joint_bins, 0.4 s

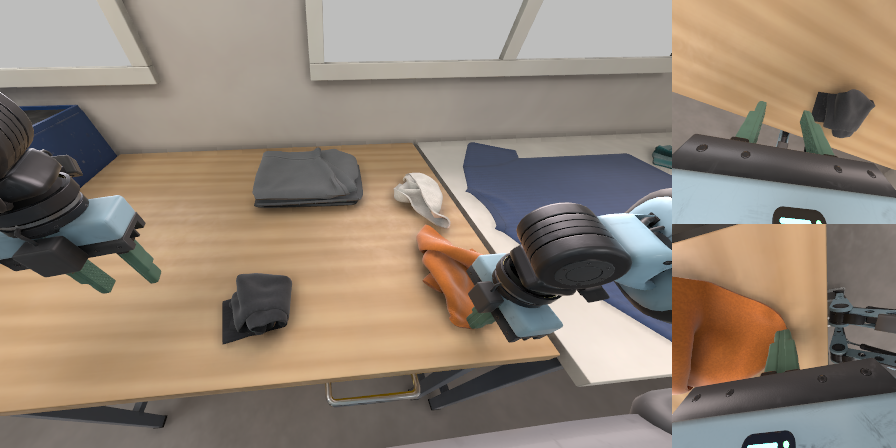R joints 130 69 -102 141 87 -84 161, 351 -267 816, 0 1 -100, -100 -1 0, 0. L joints 122 59 -69 124 -79 107 -104, 418 267 934, 0 1 -100, 17 -99 -1, 49. Torso joints 311. Base. Head -6 46. Camera 224 -8 1213, 70 -7 -72, -10 -99 0

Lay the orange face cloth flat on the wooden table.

130 128 130 128 131 126 129 2 128 128 128 128 128 128 128 113 128 128 128 128 128 128
